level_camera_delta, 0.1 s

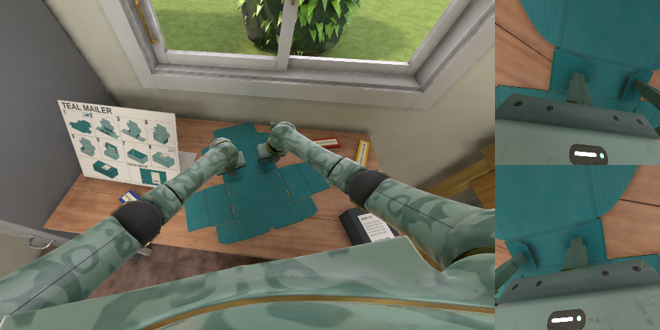R 70 648 456, -22 95 20, 94 16 29, 0. L -60 648 405, 6 95 29, 94 -15 29, 0. Base. Head -10 56. Camera 671, 0 83 56, 100 0 0

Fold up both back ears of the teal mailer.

R502504489499500500501 L503504489500500500500 B500500500
